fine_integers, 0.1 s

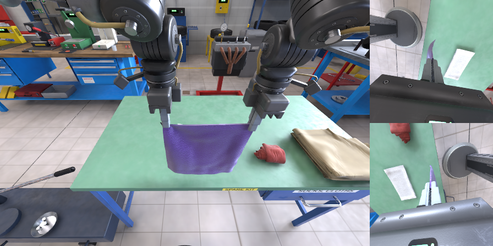R 433 -196 1101, 0 0 -100, -100 0 0, 3. L 434 53 1115, -1 0 -100, 100 0 -1, 3. Base. Head 0 42. Camera 134 0 1381, 74 0 -67, 0 -100 0
43349,-19586,110085,22180,-22243,-1,282,43393,5315,111475,-22234,-22173,127,296,0,0,0,-8,7320

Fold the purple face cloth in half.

43766,-19593,109070,22153,-22254,-11,0,43710,5306,110462,-22230,-22168,124,486,2,0,-3,-1,7325
